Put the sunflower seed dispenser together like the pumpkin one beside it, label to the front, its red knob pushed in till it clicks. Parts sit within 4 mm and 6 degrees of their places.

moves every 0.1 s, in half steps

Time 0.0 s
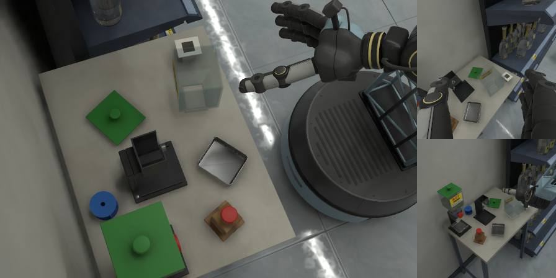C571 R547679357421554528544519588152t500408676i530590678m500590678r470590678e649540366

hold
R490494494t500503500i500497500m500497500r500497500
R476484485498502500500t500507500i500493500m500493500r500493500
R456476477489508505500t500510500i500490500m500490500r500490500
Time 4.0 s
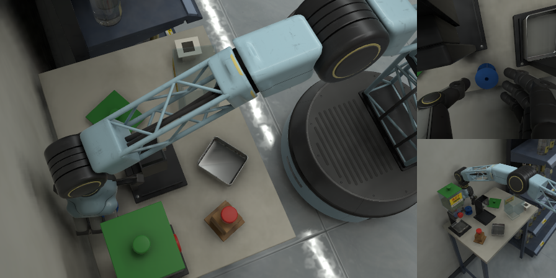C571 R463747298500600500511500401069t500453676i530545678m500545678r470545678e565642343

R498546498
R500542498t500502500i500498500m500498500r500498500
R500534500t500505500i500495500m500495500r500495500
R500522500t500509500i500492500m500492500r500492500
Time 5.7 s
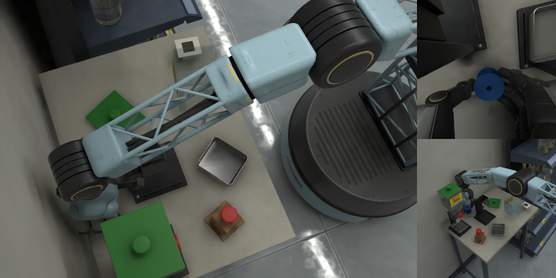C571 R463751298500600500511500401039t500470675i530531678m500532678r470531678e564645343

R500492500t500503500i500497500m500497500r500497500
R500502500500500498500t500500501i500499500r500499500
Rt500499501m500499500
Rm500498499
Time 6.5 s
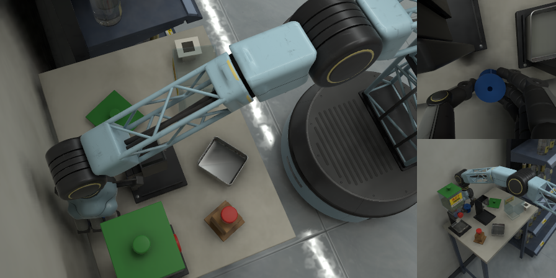C571 R463749298500600499511499401037t500470675i530529677m500531678r470529677e564645343

R502450502i500501501r500501501
R505434505
R508414508498502502500
R513402513498504502500
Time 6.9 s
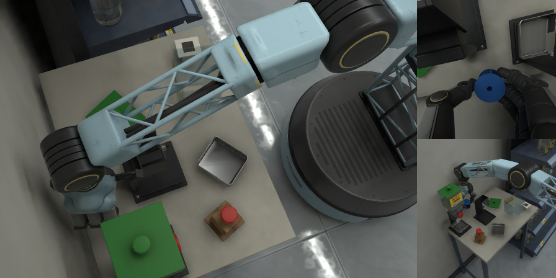C571 R464735299499600499510499401038t500469675i530530678m500530678r470530678e566632344

R518396519498512502500
R526402523498528502500
R533408528497542503500
R539414530497548503500e549390510
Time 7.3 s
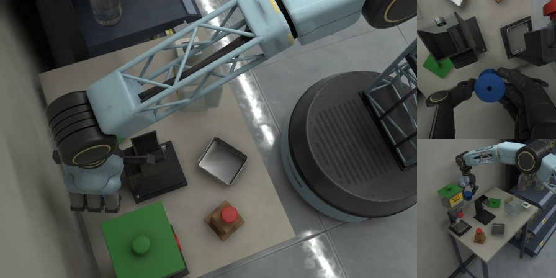C571 R469714303496600497491497400038t500469675i530530678m500530678r470530678e573608349

R546422531496554501500
R556434531494560501500
R565444537492568502500
R577456534492574500500
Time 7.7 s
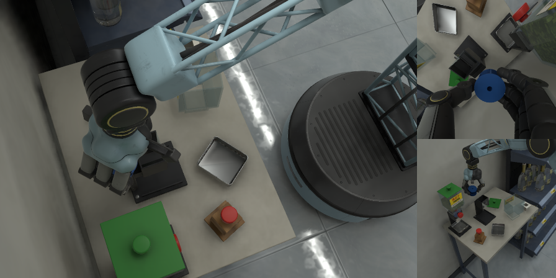C571 R481699311491600495448492415038t500469675i530530678m500530678r470530678e587584351

R584472529492578500500
R587492522491580498500
R588504518489580498500
R587516512489582496500
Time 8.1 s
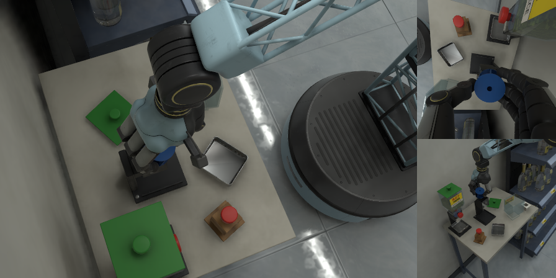C571 R500696316488599494409486461038t500469675i530530678m500530678r470530678e603568349

R587528504489582496500
R585538498489580494500
R584544492489580494500
R579550489489580494500
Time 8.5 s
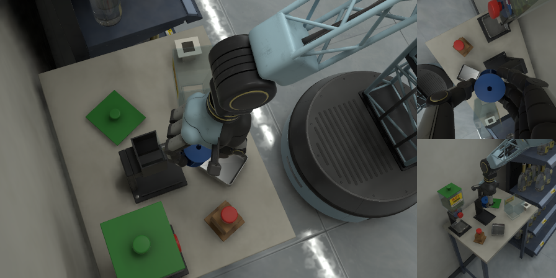C571 R518704316486599493403488523038t500469675i530530678m500530678r470530678e615562343

R576556483490578494500
R573560480490576494500e532510442
R571564478490574494500
R570568474490572494500
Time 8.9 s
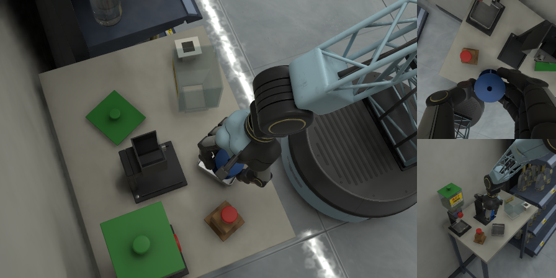C571 R535717312486599493432495573038t500469675i530530678m500530678r470530678e621563332

R566572473490570494500
R561574470490566494500
R557578469492562493500
R549580471492558493500
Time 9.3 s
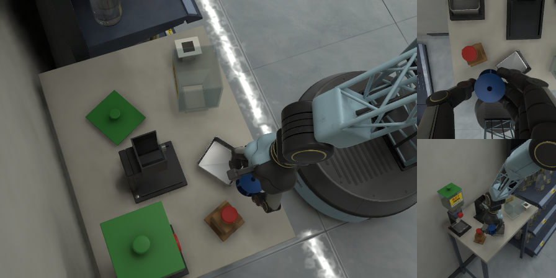C571 R548733305487599494477503597038t500469675i530530678m500530678r470530678e623570320

R542580475495552495500
R529570481495540497500
R518560488496526499500
R507546496498512498500
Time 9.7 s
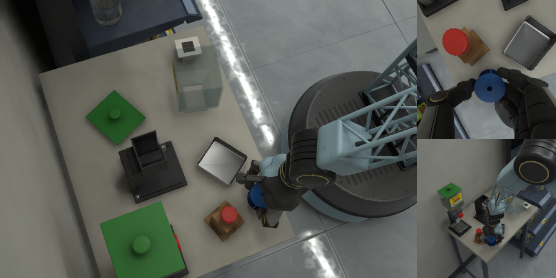C571 R555749301487599495508506599038t500469675i530530678m500530678r470530678e620579311

R500538500
R500532498
R500528500
R500516502
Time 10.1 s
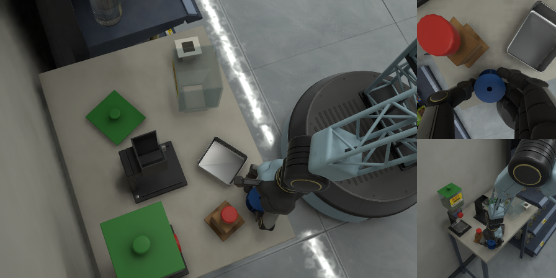C571 R555757301488599495509507599037t500469675i530530678m500530678r470530678e615584311

Rt500498501
Rt500497501i500501500m500502500r500501500
Rt500497500
Ri500502500r500502500
R500498500t500495500i500505500m500504500r500505500
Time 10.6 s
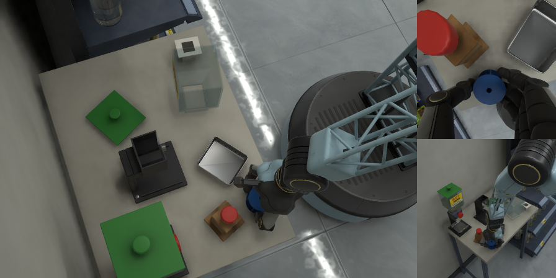C571 R555757301488599494509507599042t500467676i530531678m500532678r470531678e614585311

Rt500492500i500508500m500507500r500508500
Rt500489500i500510500m500510500r500510500
Rt500488500i500511500m500511500r500511500
Rt500488500i500511500m500512500r500511500
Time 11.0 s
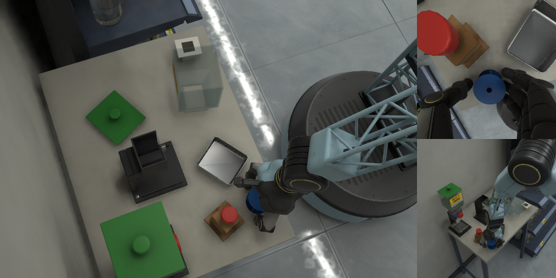C571 R555757301488599494509507599061t500457676i530541678m500541678r470541678e614584311

Rt500489500i500510500m500511500r500511500
Rm500507500r500510500
Rr500508500
hold
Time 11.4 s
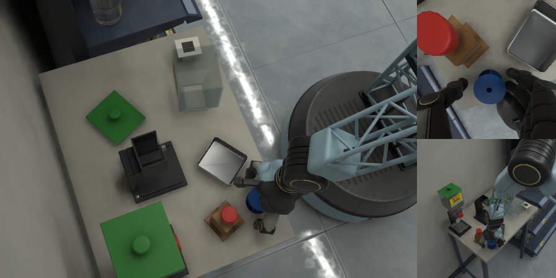C571 R555757301488599494509507599081t500447676i530551678m500551678r470552678e614584311

Rr500504500
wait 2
R500482500r500501500
R500466500
R500454500r500498500
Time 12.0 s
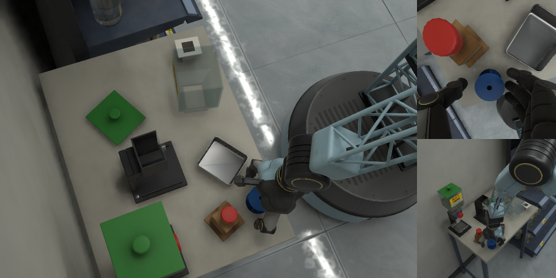C571 R555753301488599494509507599082t500446676i530551678m500551678r470555678e617582311

R500454502r500497500
R500458500
R500468500
R500484500
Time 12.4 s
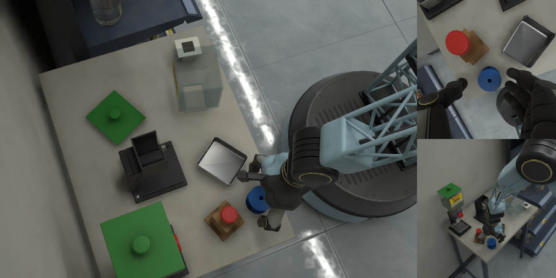C571 R555744301488599494509507599082t500446676i530551678m500551678r470552678e623577312

R500496500
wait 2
Ri500501500
Rt500494502i500511501m500506501r500510501
Rt500481504i500531500m500519503r500531499
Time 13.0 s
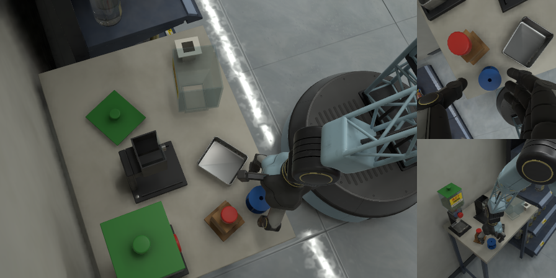C571 R555744301488599494509507599084t500445676i530554679m500553678r470554679e624576312

Rt500473503i500550493m500531502r500557488
Rt500470499i500549486m500531498r500550486
Rt500480498i500537484m500520497r500537483
Rt500487497i500523486r500520487
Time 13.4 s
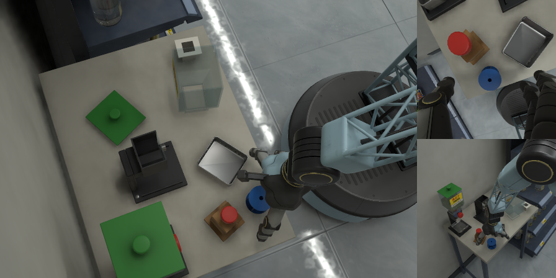C571 R555744301488599494509507599150t500414678i530610668m500587679r470613666e624577312

Rt500493498i500515489r500512491
Rt500496498
R502498502500498500500t500500499m500499500
R513492501500482502500t500504499m500495500
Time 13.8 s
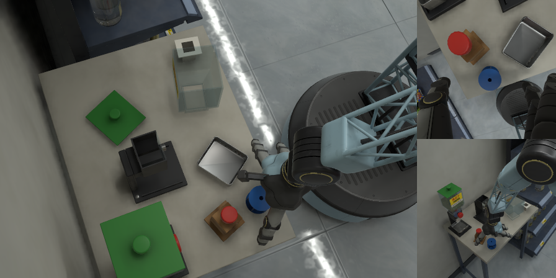C571 R555744301488599494508507599152t500409676i530624658m500590678r470625657e624576312

R525488501501464506500t500507500m500492500
R531486501502452510500t500509500m500490500
R531486501501444512500t500510500m500490500
R529488500501444516500t500509499m500490499
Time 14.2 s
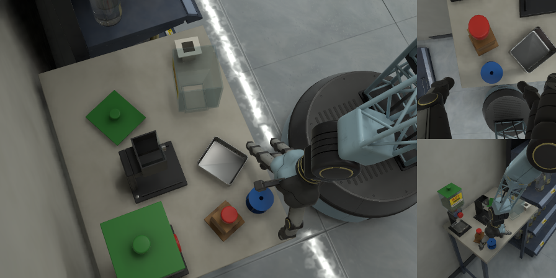C571 R561741301484598491474505596136t500419677i530624658m500578679r470625657e622569322

R525492503502448518500t500507499m500490499
R525496501502450518500t500506500m500490500
R523496501505444521500t500506500m500490500
R525498501508436529500t500507500m500489500
